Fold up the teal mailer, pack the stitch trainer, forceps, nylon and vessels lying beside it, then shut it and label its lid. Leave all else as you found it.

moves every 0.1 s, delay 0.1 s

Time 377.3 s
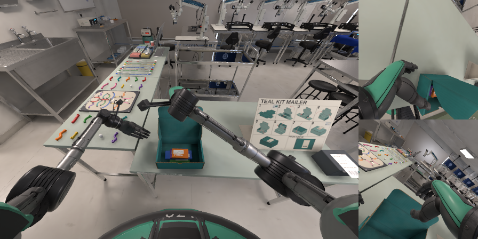C547 R497581352497593536493464593042t515519624i521575625m504575625r487575621l472577609e572583285 L457631357590523463499416446096t515512623i521394624m504394625r487393622l472396602e416584276 E500545

R501520501 L523498506492500500500
R500510500 L510499503496500500500
hold
hold
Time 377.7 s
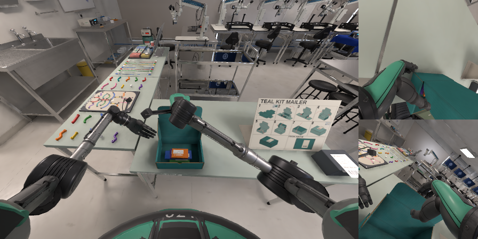C546 R497588353497593536493464593042t515519624i521575625m504575625r487575621l472577609e573586282 L464631359590519462499411455096t515512623i521394624m504394625r487393622l472396602e421582283 E500545

hold
Rt500504500i500496500m500496500r500496500l500496500
Rt500505500i500495500m500495500r500495500l500495500
Rl500495500
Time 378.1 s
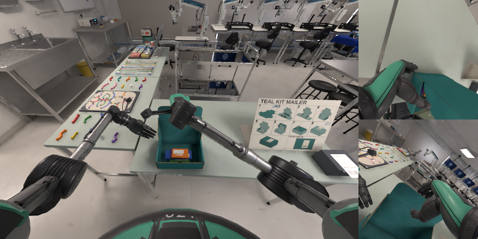C546 R497588353497593536493464593038t515520624i521573625m504573625r487574621l472575609e573586282 L464631359590519462500411454096t515512623i521394624m504394625r487393622l472396602e422582283 E500545

Rt500504500i500495500m500495500r500495500l500495500
Rt500503500i500495500m500495500r500496500l500495500
Rt500504500m500495500r500496500l500495500
Rt500504500i500495500m500495500r500496500l500495500
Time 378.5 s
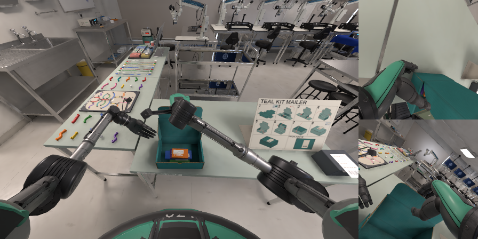C546 R497588353497593536493464593027t515525624i521567625m504567625r487568621l472569609e574586282 L464631359590519462500411454096t515512623i521394624m504394625r487393622l472396602e422582282 E500545

Rt500504500i500495500m500495500r500496500l500495500
Rt500504500i500495500m500495500r500496500l500494500
Rt500504500i500495500m500495500r500496500l501494500
Rt500504500i500495500m500495500r500496500l501494500
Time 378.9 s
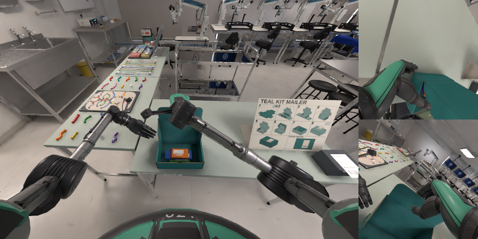C546 R497588353497593536493464593017t515530624i521561625m504561625r487563621l472563609e574586282 L464631359590519462500411454096t515512623i521394624m504394625r487393622l472396602e421582282 E500545

Rt500504500i500495500m500495500r500495500l500494500
Rt500504500i500495500m500495500r500495500l500495500
Rt500504500i500495500m500495500r500495500l500495500
Rt499505500i500494500m500495500r500495500
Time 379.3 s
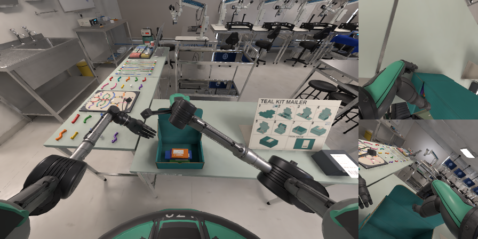C546 R497588353497593536493464593006t516534624i521556626m504555625r487557621l472556610e574586282 L464631359590519462500411454096t515512623i521394624m504394625r487393622l472396602e421582282 E500545

Rt499505500m500496500r500495500
Rt500502500m500499500r500495500
Rt501508497i499495498m500499499r500493500
Rt502515494i499492496m500497498l500499499
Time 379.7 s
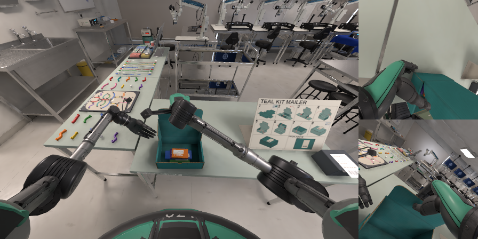C546 R497588353497593536493464593001t515536625i521553626m504552626r487551622l472554610e574586282 L464631359590519462500411454096t515512623i521394624m504394625r487393622l472396602e422582283 E500545

Rt502519492i499490495m500496497r501497499l500498499
Rr501496498l500499500
Rt502518493i499490496m500496498r501495498
R500500497502500500500r501496498l501499500
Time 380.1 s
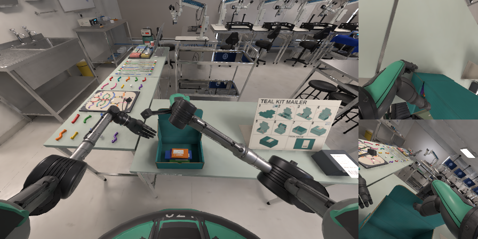C546 R497588353497593536493464593000t516538624i521551625m504551624r487550622l472553609e574586282 L464631359590519462500411454096t515512623i521394624m504394625r487393622l472396602e421582282 E500545

R500502489506501500500r501495498
R500504479511501501500
R500506473514500501500e517508481
R500508471515500501500e518507480
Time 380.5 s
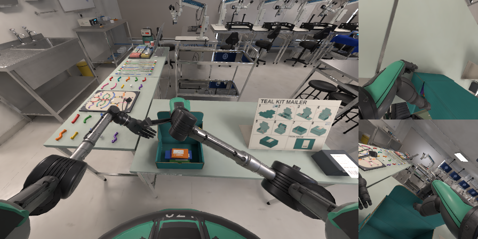C546 R497589348497589546494454589000t515538624i521551625m504551625r487550622l472553609e576588279 L464631359590519462500411454096t515512623i521394624m504394625r487393622l472396602e422582282 E500545

R500509472515500501500
R500510472515500501500
R500509473514500501500
R500507476513500501500 L503499500
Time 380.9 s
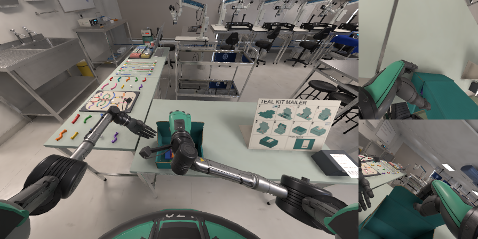C546 R497592337496577564494436577000t515538624i521551625m504551625r487549622l473553609e582591271 L464631359590519462500411454096t515512623i521394624m504394625r487393622l472396602e422582283 E500545

R500505485508500501500 L514499499
L526500498
L532500498
Rt501518494r502494497l499499500 L532500499
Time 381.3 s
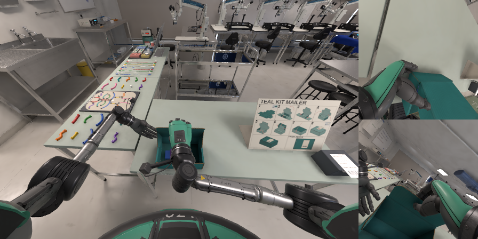C546 R497593332495570571494429570000t515538624i521551625m504551625r487549622l473553609e585592266 L471631359590519462500411454096t515512623i521394624m504394625r487393622l472396602e423583282 E500545

L531500497
L528500496
L521499495
R501500499502501501500 L513499494
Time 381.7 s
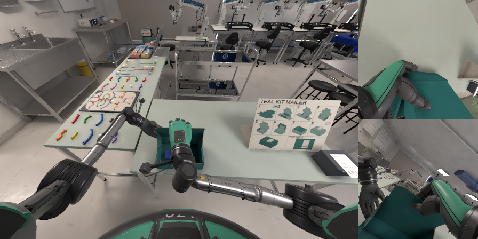C546 R497593332495571571494429570000t515538624i521551625m504551625r487550622l472552609e585592266 L483631358590519462500411454096t515512623i521394624m504394625r487393622l472396602e428586281 E500545

R500501499507501501500 L505500495
R500502499513500501500
R500504499517500501500e505499499
R500505499518500502500
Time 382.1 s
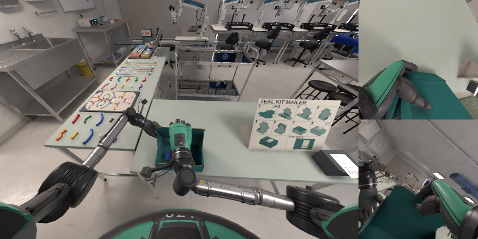C546 R497593332495562579495421561000t515538624i521552625m504551625r487549622l472552609e585592265 L485631356590519462500411454096t515512623i521394624m504394625r487393622l472395602e428587279 E500545

R500506499519500502500t501518493m501497499r501495497l501498499
R500507498519500502500
R500509497520500502500 L501500500l499501501
R500511497520500502500
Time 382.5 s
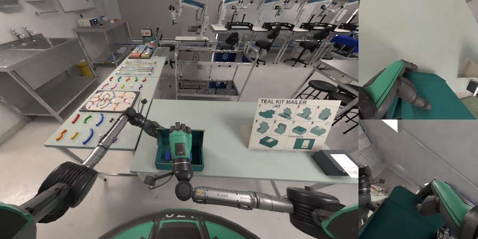C546 R497594332494539592497408539000t515538624i521552625m504551625r487550622l472553609e586592265 L485631356590519462500411454096t515512623i521394624m504394625r487393622l472395602e428587280 E500545

R500514495520500502500
R500517495519500502500
R500521496517500502500
R500523498514500502500 Ll499502501
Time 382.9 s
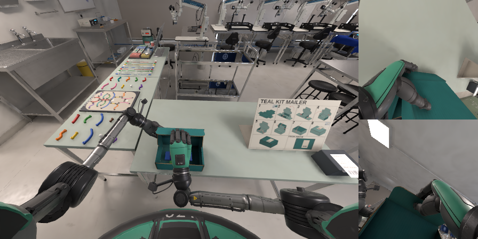C546 R497598329493513599498401513000t515538624i521552625m504551625r487551622l472553609e583594264 L485631356590519462500411454096t516512623i521394624m504394625r487393622l472395602e428587280 E500545

R501525500510500501500
R501523501507500501500 Lt498500500
R500514501504499501500t502517494i499491497r501495497
Lt498500500
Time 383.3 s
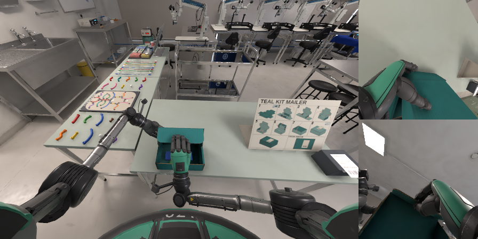C546 R497606329494498600499400498000t514538624i521551625m504552625r487551622l473551609e577596264 L485631356590519462500411454096t516512623i521394624m504394625r487393622l472396602e428587280 E500545

Ll499501501
hold
R500503501t502513496i500494498m500497499r501497499 Ll499502501
R500505501498500500500t501504499i500498500m500499500r500499500 Lt498500499
R500507501t500499500i500501500m500501500r500501500l500501500
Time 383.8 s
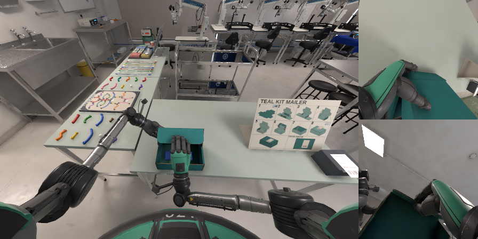C546 R497606329493498600500400497000t514538624i520551626m504552625r487551621l473551609e576596265 L485631356590519462500411454096t516512623i521394624m504394625r487393622l472396602e428587280 E500545

R500508501498500500500t500499500i500501500m500501500l500502500
R500509501497499500500t500498500i500505501m500501499r500501499l500503500 Ll498501500
R500509500t500498499i500504500m500502499r500502499l500503500e499499501 Lt498498500
R500510499497499500500t500495499i499503498m500507499r500504498l499508500e499500501 Lt498497501l498500500
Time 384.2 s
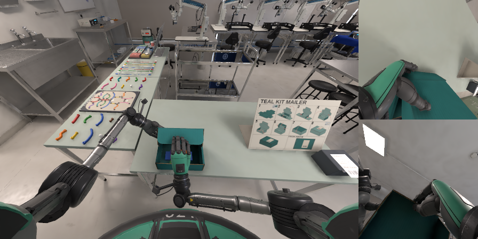C546 R497608329492500600500400500005t514534625i520553626m504555626r487554622l473552609e576596264 L485631356590519462500411454096t515513622i521394624m504394625r487393622l472396602e428587280 E500545

R500510500t501489499i500511497m500512499r501510500l499512501 Lt500499501l498498499
R500510500497500500500t501485500i500520496m500514499r501520500l499516501 Ll499503502
R500509499497499500500t501483500i501531495m500517500r501520499l500519501 Lt501501500l499501501
R500509499497499500500t500484500i501530495m500518500r502523498l500516500 Lt501501500l500506503
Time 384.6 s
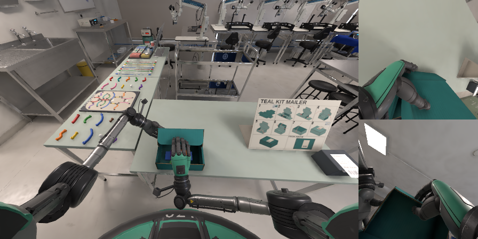C546 R497612328491503600500400503027t515525624i520566625m504567625r487566622l472565609e575596264 L485631356590519462499411454096t514511623i521394624m504394625r487393622l471396602e428587279 E500545

R500508499t500490500i501513500m500514499r502520497l501512499 Lt500501500l500504502
R500506500498499499500t500496500i500498503m500509499r502517498l501508499 Lt500501500l500505502
R500505500i500491504m500503499r499501501l501503500 Ll500504502
R500505499498500500500m500499500r498493503l501501500 Ll500505502
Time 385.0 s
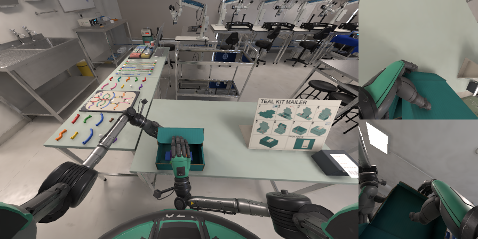C546 R497615328490506599499400506064t515510624i521590623m504589625r489592619l472583609e575597263 L485631356590519462500411454096t516512623i521394624m504394625r487393622l472399604e428587279 E500545

Ri500494501m500496500r498490503l500502500 Lt499501499l500505502
R500502500i500493501m500495501l500502500 Lt499500500l500506503
Ri500493501m500495501r500496500 Ll500505503
Ri500493500m500495500r500496500 Ll500505502
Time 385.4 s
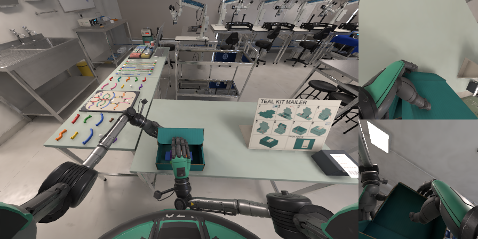C546 R497616327490507599499400507061t515511624i521586625m504587625r487586622l473586609e575597263 L485631356590519462499411454096t515512623i521394624m504394625r487393622l473402605e428587279 E500545

Rm500495500
Rr500497500 Ll500503501
Ll499501500
R500501500499499500500m500497500
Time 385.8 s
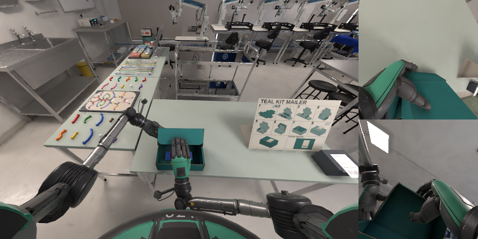C546 R497617327490507599499400507058t515511624i521582625m504584625r487583622l473586609e575597263 L485631356590519462499411454096t515512623i521394624m504394625r487393622l474405606e428587279 E500545

R499504493494496499500 L500500497502500500500
R499507484488493498500 L501501493506500500500
R499510480484491497500m501497500r500500499 L501501491508500500500
R499510482483490497500i501498500 L501501492508500500500
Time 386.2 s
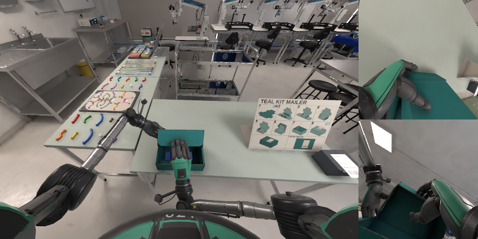C546 R497618324485515598498401515057t515511624i521581625m504584625r487582622l473586609e579596261 L485631355590521462499413451096t515512623i521394624m504394625r487393622l474405606e427589277 E500545

R499509487485491497500r500501500 L500501494507499500500
R499507491488493497500i500502500m500495499 L500502495506499500500l498502501
R499506493490493497500i500503500m500494499 L500502496505500500500l498503501
R499506493491493498500 L500502496505500500500
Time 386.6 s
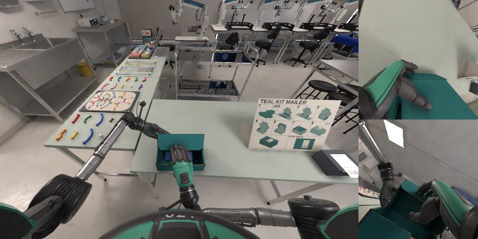C546 R496622318476535590491406534056t515511624i522580625m504585625r487583621l473586609e588594259 L486631353590525465500419441096t516513623i521394624m504394625r487393622l475405606e425592272 E500545

R500506494491494497500i500502500m500495500 L500502496504500500500t498499500l498502501
R500506494491494497500 L501502496504500500500t497499500l498502501
R500505495491493497500 L501502496504500500500
R499505495491493497500m500502500 L501503495505500500500
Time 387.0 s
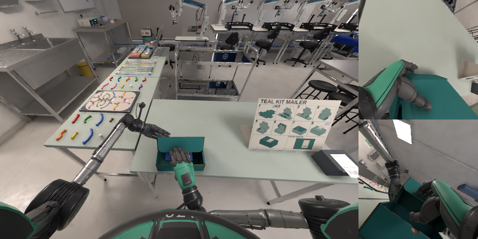C546 R496625315470547583484412544055t515511624i521583625m504579625r487584621l473586609e593591259 L486631352590527467500423436096t517513623i521394624m504394625r487393622l474406606e424593269 E500545

R499507494489492496500m500504500e512489505 L500504495506500499500t496499500
R498509493487491494500 L500504494508500499500
R498511493486490493500 L500504493509499500500t495498500
R498511494485490492500 L500505492510499500500e493505483
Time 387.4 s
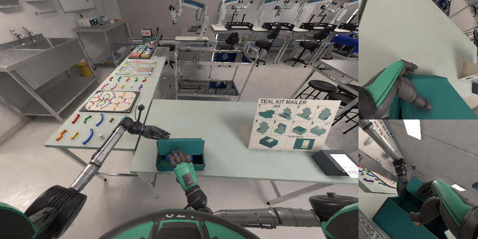C546 R495628312465560572473420554057t515511624i521583625m504582625r487582621l473586609e598587260 L486632351590530469499429429096t517513623i521394624m504394625r487393622l474407606e423594265 E500545

R498510496487491493500r500503501 L500505493509500500500
R498508498490492495500 L500505494507500500500l497502501
R498508499492493495500r500505501l499500500 L500505494506500500500
R499507499493493495500 L500504494506500500500t495498500
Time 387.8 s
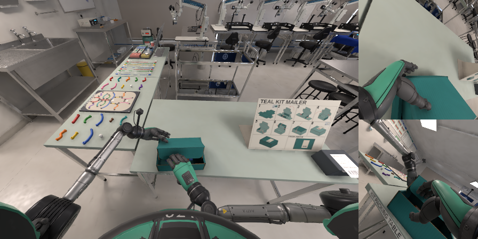C546 R495633308464574556459433562057t515511624i521583625m504583625r488581621l473585609e602583261 L486633349590534474500439421096t516512623i521394624m504394625r487393622l474406606e421596259 E500545

R498507498494494496500 L501504494506500500500
R498507499495495497500r500503500 L501505495506500500500
R497507499496496497500l498503499 L501505495505500499500t494500499
R498506499497496498500l498505499 L501505495505500499500
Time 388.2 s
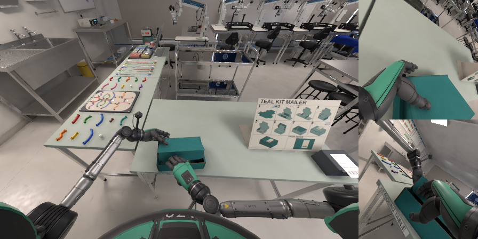C546 R494637306464581547451441564057t515511624i521583625m504583625r488584622l473582610e603581263 L485634348590536477500446416096t516511623i521394624m504394625r487393622l474406606e420597256 E500545

R498506499498496499500 L501505495505500500500t494499499
R499505499499496499500r499500500 L500505495504500500500t493497500l498503501
R498504499r500498500l498506499 L500505495504500500500t492496500
R498504499500497500500 L500505495503500500500t493497500
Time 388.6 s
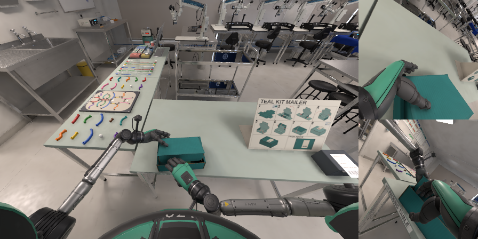C546 R494639305464583543446444563057t515511624i521583625m504583625r488586622l473583609e604581263 L486635347590538479499452412096t516510623i521394624m504394625r487393622l474406606e420597253 E500545

Rl498506499 L500505496502500500500t492497500
Rl498506499 Lt491497499
Rl499506499 Lt492497499
hold
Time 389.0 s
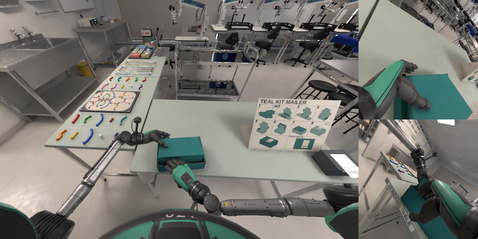C546 R493641304463583542445444562057t515511624i521583625m504583625r488584622l472584609e604581263 L485635346590538480499456410096t516509623i521394624m504394625r487393622l474407606e420598252 E500545

R499499503l499506499 Lt494497500
L500504498t495498500
Ll498503501
Rl498506498 Lt496498500
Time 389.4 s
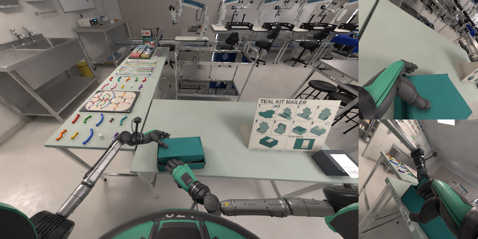C546 R493641304463583542445444562057t515511624i521583625m504583625r488584622l473586610e604581263 L485635346590538480499456410096t516509623i521394624m504394625r487393622l474407606e420598252 E500545

Rl497506498
Lt496498500
Rl497505499 Ll499503501
hold
hold
Rl498504499 Ll499503501
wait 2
Rl498503499 Ll499503501
hold
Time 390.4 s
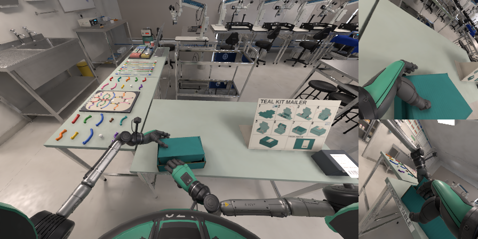C546 R493641304463583542445444562057t515511624i521583625m504583625r488584622l473586609e604581263 L485635346590538480499456410096t517509623i521394624m504394625r487393622l475407606e420598252 E500545

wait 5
Lt495498500
Rl498503500
hold
hold
hold
hold
Lt494498500
hold
hold
hold
Rl497504499 L501503498
R500498499 L501503498501500500500
R500495492 L501504496503500500500
R500493487e503498499 L501505495505499500500l499503501
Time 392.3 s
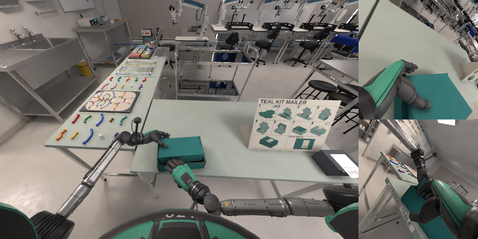C546 R493641304463583541445444562057t515511624i521583625m504583625r488584622l472585609e604581263 L485635346590538480499456410096t517509623i521394624m504394625r487393622l475407606e420598251 E500545

R500492484 L501506494507499500500
R504492484l500500499 L500506495509500500500
R513488488l502497500 L500506495510500500500l500498500
R521486493l502497501 L500506495510500500500
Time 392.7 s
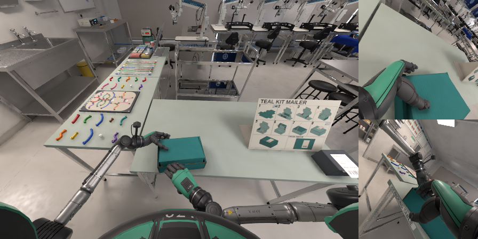C546 R494638298463583542445444562057t515511624i521583625m504583625r488584622l470589608e605580261 L486637344590540484500464407096t515508623i521394624m504394625r487393622l475409607e420599247 E500545

R526484497 L500505495510500500500l500494498
R528484499 L500505495510500500500t497500500l499491497
R529484501 L500506495509500500500l498490496
R528484501 L500505496508500500500l498493497
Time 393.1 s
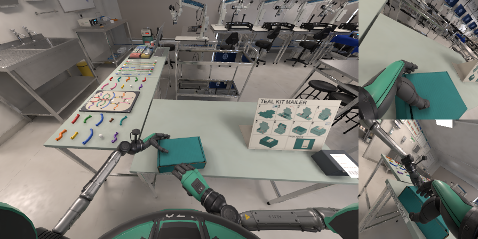C546 R504632296463583542445444562057t515511624i521583625m504583625r488584622l472586609e614572257 L486638343590541490499478403096t515507623i521394624m504394625r487393622l475403605e421600243 E500545

R527484500 L500505496507500500500t498501499l498497498
R522487500 L500504497505500500500
R512494500 Ll498497498
hold
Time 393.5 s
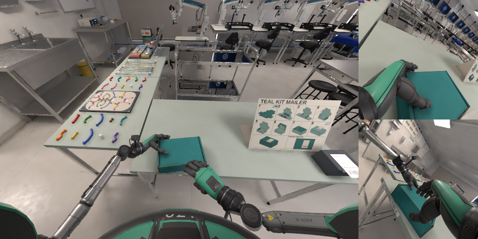C546 R515625296463583542445444562057t515511624i521583625m504583625r488584622l472586609e622561251 L485639342591542494499487401096t519507623i521394624m504394625r487393622l473398603e423601240 E500545

R500500500 Lt493500500
Ll498496498
hold
L501503498501500501500l499497498
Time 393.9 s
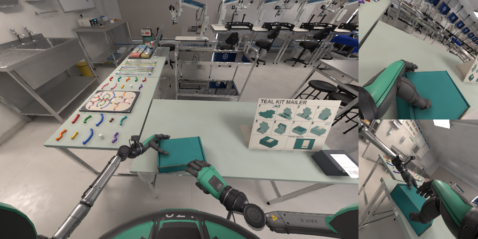C546 R516625296463583542445444562057t515511624i521583625m504583625r488584622l472586609e623560251 L486639342591542494499487401096t519508623i521394624m504394625r487393622l471396603e423601240 E500545

Ll501500500
hold
Lt492500500
hold
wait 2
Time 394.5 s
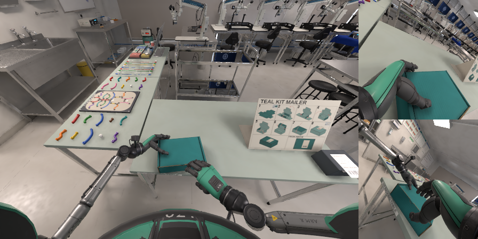C546 R516625296463583542445444562057t515511624i521583625m504583625r488584622l472586609e623560251 L485639342591542494499487401096t519507623i521394624m504394625r487393622l472395602e423601240 E500545

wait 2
Lt491500499
hold
L501504500
L501504504
L501504508
L501503510
L501503511
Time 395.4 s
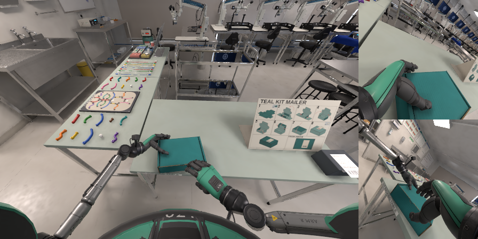C546 R516625296463583542445444562057t515511624i521583625m504583625r488584622l472586609e623560251 L486640343591542494499487401096t519511622i521394624m504394625r487393622l472395602e423601242 E500545

L500503512
L500503511
hold
hold
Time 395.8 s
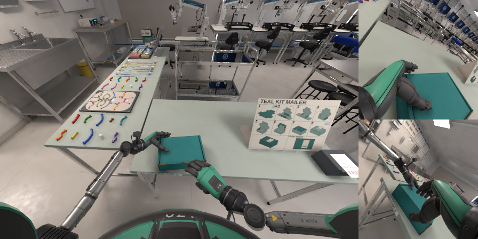C546 R516625296463583542445444562057t515511624i521583625m504583625r488584622l472586609e623560251 L486640347591542493499487401096t519512622i521394624m504394625r487393622l472395602e425601246 E500545

hold
L497500507496500500500t490495500
L494496513489499500500
L490489516486499501500
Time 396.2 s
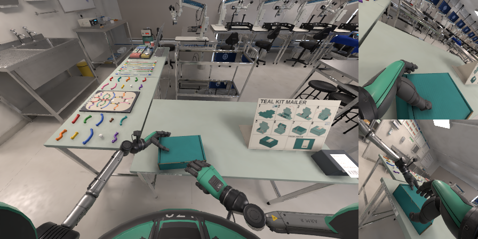C546 R516625296463583542445444562057t515511624i521583625m504583625r488584622l472586609e623560251 L486640348591541492499484401096t517511622i521394624m504394625r487393622l472395602e424600247 E500545

L488481514487500501500
L485471508492500500500t503503501
L482463501t505505501
L475462492t505504501
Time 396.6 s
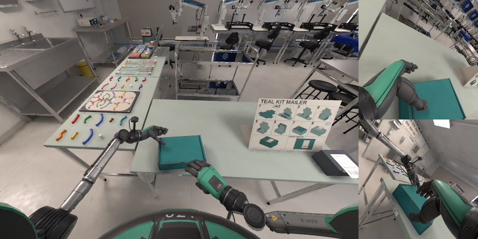C547 R516625296463583542445444562057t515511624i521583625m504583625r488584622l472586609e623560250 L481632353591540486500467406096t510508622i521394624m504394625r487393622l472395602e420597254 E500545

L470465485t503502500
L469471483
L473477485
L484487490
